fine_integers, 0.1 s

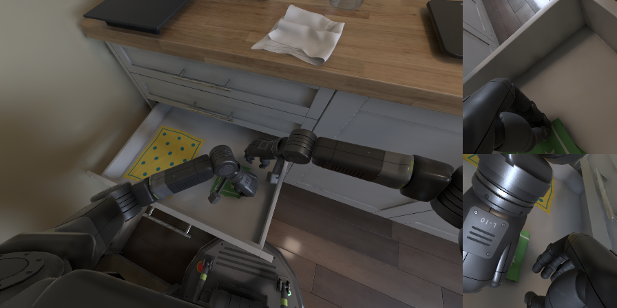R 482 32 572, 0 0 -100, 36 93 1, 26, tips 15 26 124, 21 67 125, 4 67 125, -12 68 121, -28 70 109. L 381 69 501, 4 24 -97, 13 96 24, 0, tips 15 -42 125, 21 -51 126, 4 -52 126, -13 -52 122, -29 -54 110. Base. Head 14 46. Camera 210 20 1154, 44 17 -88, 23 -97 -7
48157,3185,57153,5806,30859,75,2628,1547,2595,12398,2087,6730,12534,387,6716,12514,-1232,6799,12112,-2803,7005,10936,38072,6905,50144,2162,30850,3764,0,1501,-4159,12492,2090,-5071,12567,368,-5164,12559,-1295,-5234,12182,-2867,-5385,11009,0,0,0,2445,8039

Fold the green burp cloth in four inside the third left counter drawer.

48166,3192,57147,5808,30858,73,2677,1539,2576,12399,2097,6776,12476,384,6710,12516,-1293,6718,12175,-2815,7012,10958,38063,6910,50136,2163,30851,3762,2353,1491,-2662,12430,2089,-6541,12588,416,-6809,12570,-1295,-6600,12193,-2804,-6712,10955,2,-8,3,2440,8042
